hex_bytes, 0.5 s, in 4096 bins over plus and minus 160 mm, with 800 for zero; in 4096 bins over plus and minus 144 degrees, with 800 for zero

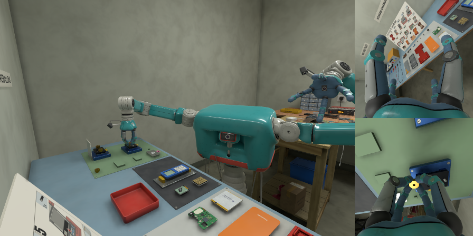R -264 309 884, -1 100 0, 36 0 93, 13, tips 0 -12 123, 13 0 122, 0 15 123, -14 0 123. L 433 60 541, -71 38 -59, -61 9 79, 126, tips 0 73 123, 73 0 123, 0 -73 123, -73 0 123. Base. Camera 370, 0 20 98, 100 2 0

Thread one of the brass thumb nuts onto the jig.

7F89318097FA7FD7B3FFF800800800800800800800800800800800800800800800800800800000800800800800800800800800800800800800800800800
